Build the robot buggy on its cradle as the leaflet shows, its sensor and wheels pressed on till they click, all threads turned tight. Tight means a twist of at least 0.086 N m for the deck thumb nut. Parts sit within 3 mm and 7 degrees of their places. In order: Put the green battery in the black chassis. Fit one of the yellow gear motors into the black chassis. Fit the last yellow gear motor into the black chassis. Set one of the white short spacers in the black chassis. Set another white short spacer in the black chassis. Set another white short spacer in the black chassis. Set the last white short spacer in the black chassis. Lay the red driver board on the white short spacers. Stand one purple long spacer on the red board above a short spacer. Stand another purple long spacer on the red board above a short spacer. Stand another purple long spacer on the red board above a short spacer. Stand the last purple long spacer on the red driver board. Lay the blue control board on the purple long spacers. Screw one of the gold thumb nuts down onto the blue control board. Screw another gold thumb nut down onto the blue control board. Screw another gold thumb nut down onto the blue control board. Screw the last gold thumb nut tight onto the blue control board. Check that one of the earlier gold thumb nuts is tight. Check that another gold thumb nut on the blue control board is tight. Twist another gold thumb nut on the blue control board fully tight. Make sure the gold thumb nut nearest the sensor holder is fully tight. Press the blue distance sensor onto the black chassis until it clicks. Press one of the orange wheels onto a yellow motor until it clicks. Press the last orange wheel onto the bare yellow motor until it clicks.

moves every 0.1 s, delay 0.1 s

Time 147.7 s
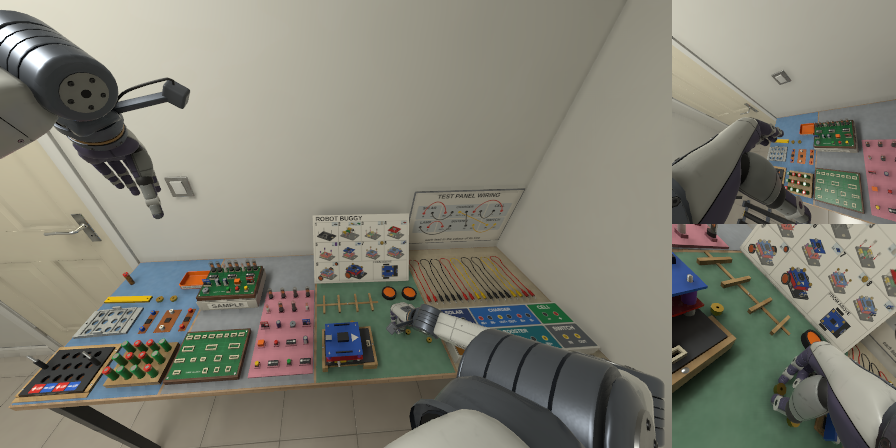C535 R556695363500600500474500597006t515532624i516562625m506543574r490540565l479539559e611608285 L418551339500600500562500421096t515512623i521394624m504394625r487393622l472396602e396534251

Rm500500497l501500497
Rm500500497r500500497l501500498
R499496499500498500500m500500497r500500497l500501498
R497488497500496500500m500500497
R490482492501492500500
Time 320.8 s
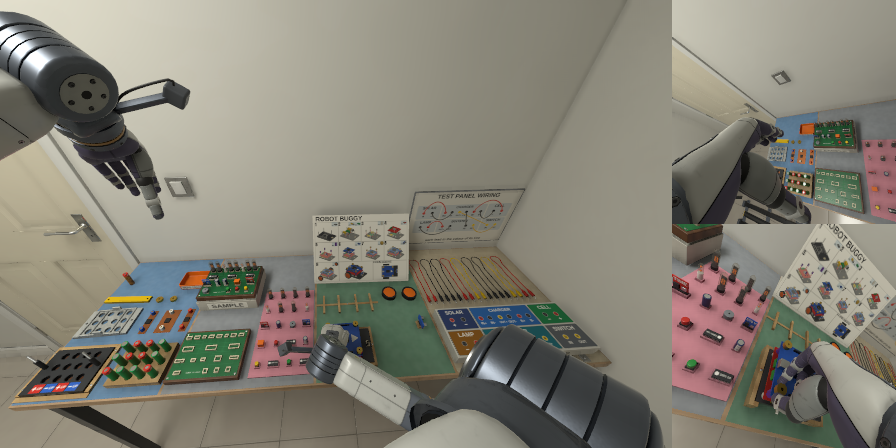C535 R496676332500600500510500599003t515534624i516560626m507544567r490541559l479540553e569640273 L418551339500600500562500421096t515512623i521394624m504394625r487393622l472396602e396534251

R500499500500545500500
R499499499500557499500m500501498r500501498l500501499e428511484
R498499499500551499500t501509497i501489497r500501499
R498499499500513499500t500503499i500496499m500500501r500500501
R500499500500471500500t500499500i500501500l500499501
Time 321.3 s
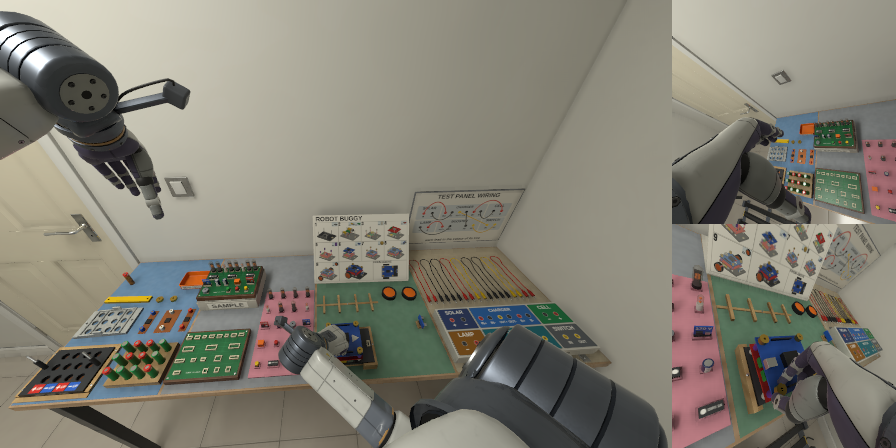C535 R496676332500600500574500568004t515534624i516561626m507544564r490542556l478541551e545644266 L418552339500600500562500421096t515512623i521394624m504394625r487393622l472396602e396534251

R502500499500446500500t500496500i500502499e568494515
R501500499500442501500t500495500i500503499
R500500500500441500500
R499499501500440500500t500499500i500502500e572467541
R499500501499441501500i500502500m500500502r500499502l501500501
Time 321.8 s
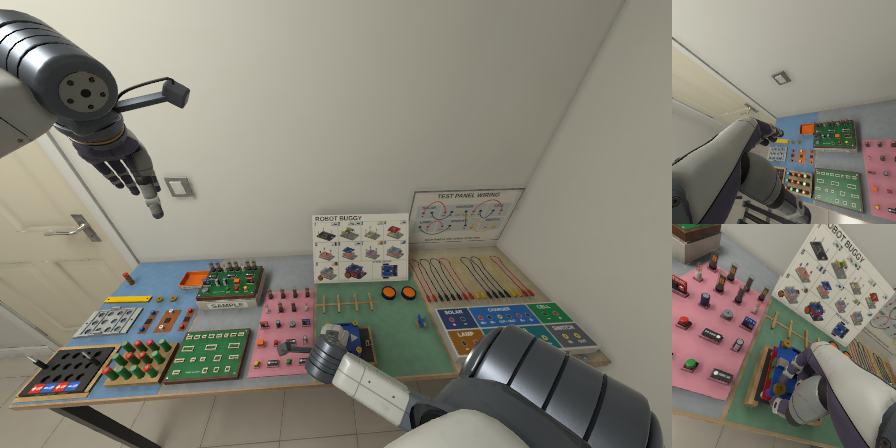C535 R496676332501600500490500599011t515528624i516564625m507544565r490541558l478540552e579636279 L418551339500600500562500421096t515512623i521394624m504394625r487393622l472396602e395534251

R499499501499441501500t500505500i500495500m499500509r500499508l501499507
R500499500499440501500i500495500e544440567
R500499501499448501500i500495500l500499505
R501499502499488501500t500503501i500499500m500500502
R500499502500530501500t499499500i500497499
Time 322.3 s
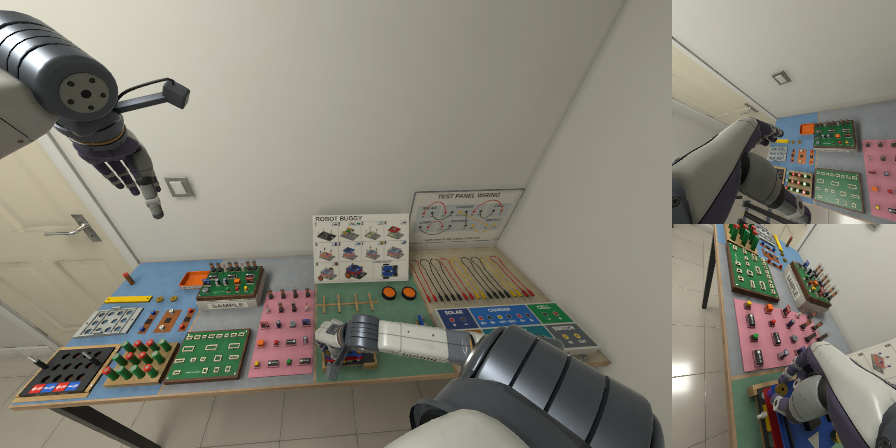C535 R496676331502600500413501549006t516532624i515562626m506544574r490540566l479539559e596614304 L418551339500600500562500421096t515512623i521394624m504394625r487393622l472396602e395534251

R500499500500554501500t500505498i501493498m500500499l500500499
R500499500501560500500t501510497i501489497m500500497r500500497l501500497
R500499501501561500500t502513496i502487496e439549443
R500500501501561500500m500500497r500500497l501501497
R500500501500561499500i502486495m500500497r500500497l501501497e425529463
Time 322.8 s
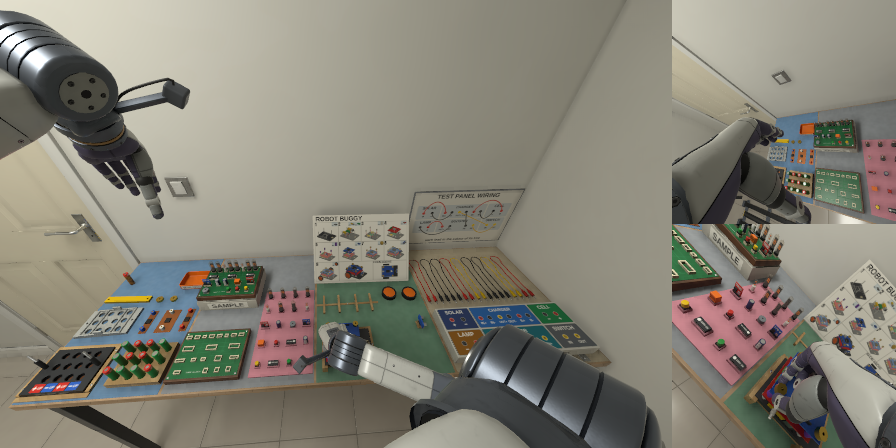C535 R496676332499600499487501599004t515534624i515561626m506544572r490540563l479539557e574638275 L418551339500600500562500421096t515512623i521394624m504394625r487393622l472396602e396534251

R500499501500561499500m500500497
R500499500500560499500m500500497r500500497l500500498e423512483
R500499499500553499500t501509497i501491497e437505496
R499499499500513499500t500503499i500497499m500500501r500500501l500500501
R500499500500471499500t500499500i500501500e537497511
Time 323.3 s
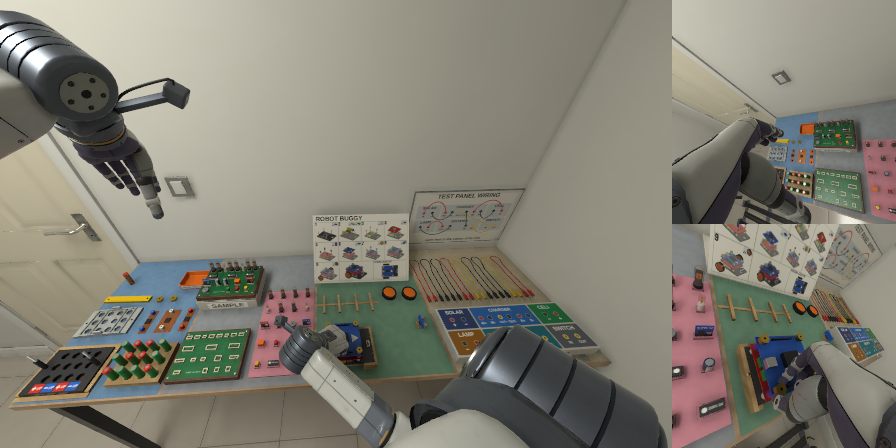C535 R496676332499600500574501567004t515534624i515561626m506544568r491540559l479540554e545644267 L418551339500600500562500421096t515512623i521394624m504394625r487393622l472396602e396534251

R501499500500447500500t500496500i500502500
R501499500500442500500t500496500i500503500e573484524
R500500500500441501500i500502500
R499500501500441501500t500499500e572466541
R499500501500441501500m500500501r500500501l500500501
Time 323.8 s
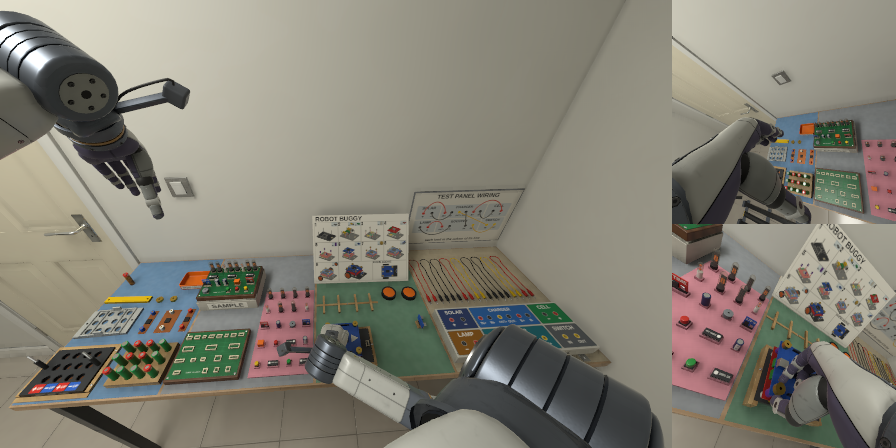C535 R496676332501600500490500599010t515529624i515564626m506544569r491540561l479540555e580635281 L418551339500600500562500421096t515512623i521394624m504394625r487393622l472396602e395534251

R499500501500441501500t500504501i500494500m500500505r500500505l500499505
R499499500499440501500
R500499501499449501500t500504500i501493499m500500503
R501499503499488501500t499506500i500498499
R500499502499531501500t500503499i501493498
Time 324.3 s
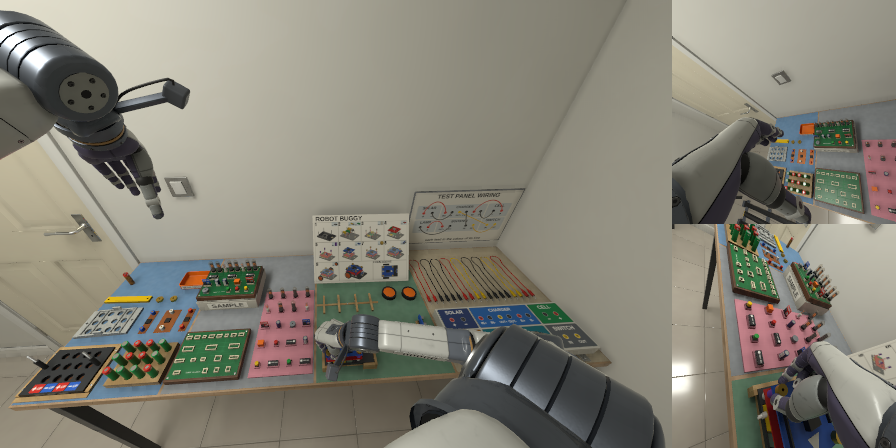C535 R496676331501600500413501549005t515532625i516561626m506544574r491540566l479539560e597613304 L418551339500600500562500421096t515512623i521394624m504394625r487393622l472396602e396534251

R499499500500554501500t501509497i502490497m500500498r499500498l500500498e470554442
R500499500501560500500t503514495i502485495m500500497r500500497
R500499501501562500500t503515495i502485495m500500497r500500497l501500497
R500499502501562500500t503513496m500500497r500500497l501501497e431541452
R500499501500561499500m500500497r500500497
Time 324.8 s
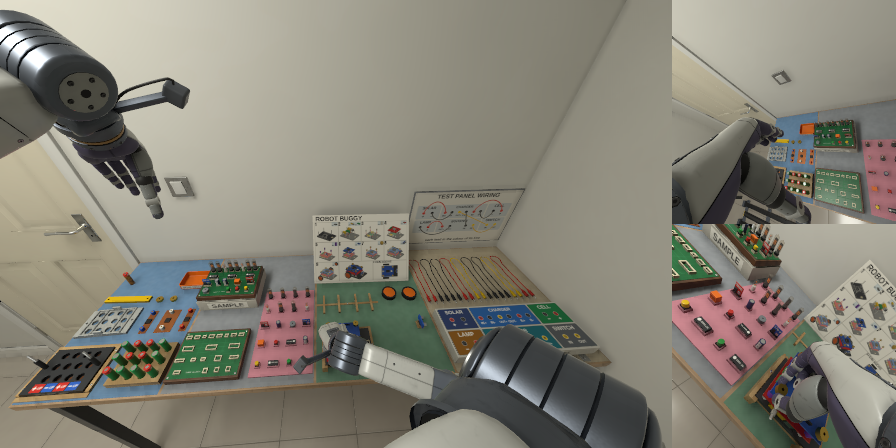C535 R496676332499600499487501599003t514534624i515560626m506544571r490540563l479539557e574638276 L418551339500600500562500421096t515512623i521394624m504394625r487393622l472396602e396534251

R500499500500561499500m500500497r500500497l500500498
R500499500500561499500m500500497r500500497l500500498e423513481
R499499499500553499500t502510497i502489497
R499499499500514499500t500503499i500496499m500500501r500500501l500501500
R499499499500471499500t500499500i500501500l500500501e535498507
